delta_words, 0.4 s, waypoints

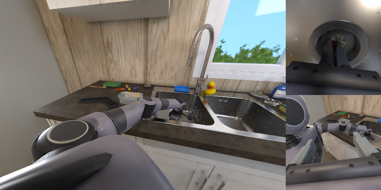R 255 11 -59, -61 18 77, 78 -2 62, 94. L 232 530 548, -1 100 9, -68 6 -73, 11. Camera 1234, 0 44 90, 100 0 0

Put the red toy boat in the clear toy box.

R right 0 L left 15 up 152 near 13 tipaway 10 cw 5 tipright 8 close 11
